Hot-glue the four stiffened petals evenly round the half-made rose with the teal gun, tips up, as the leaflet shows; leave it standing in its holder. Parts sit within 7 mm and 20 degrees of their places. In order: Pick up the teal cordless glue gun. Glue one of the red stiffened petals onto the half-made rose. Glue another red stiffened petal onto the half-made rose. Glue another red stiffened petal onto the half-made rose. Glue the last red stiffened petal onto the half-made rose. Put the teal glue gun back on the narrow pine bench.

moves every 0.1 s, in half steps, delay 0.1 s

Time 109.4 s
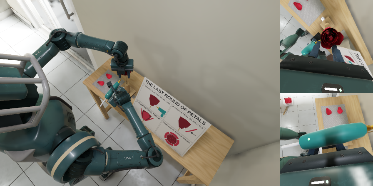C563 R454730365461578550561481577044e509702272 L475703379500600500600500496039e403652400

L510498501500464500500
L510498501500464500500
L510500503500462500500
L509502504500462500500
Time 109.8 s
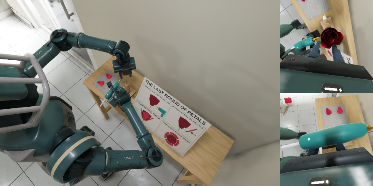C563 R454730365461578550561481577044e509702272 L478702379500600500597500523039e405651399

L509500504500464500500
L509500504500464500500
L509500504500462500500
L509500504500462500500
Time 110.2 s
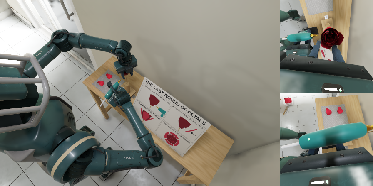C563 R454730365461578550561481577044e509702272 L479703380500600500588500548039e406651397

L507500506500464500500
L507500506500464500500
L507500506500464500500
L507500506500468500500
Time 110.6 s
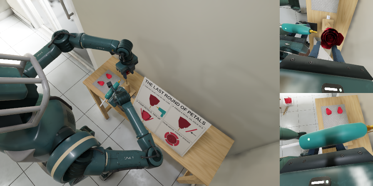C563 R454730365461578550561481577044e509702272 L481703381500600500572500570039e407651396

L505500505500472500500
L503500505500478500500
L501500502500486500500
L501498502500494500500
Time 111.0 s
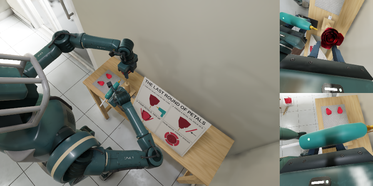C563 R454730365461578550561481577044e509702272 L482703382500600500557500582039e408651396

hold
L500500500
hold
L501500498500500500508
L507498496
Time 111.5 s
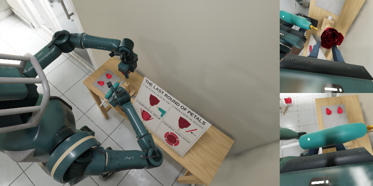C563 R454730365461578550561481577044e509702272 L482703382500600500556500583039e408650395

L513496491
L510496492e508508492
Le507520498
R500498500 L500500500500500500503e499522502
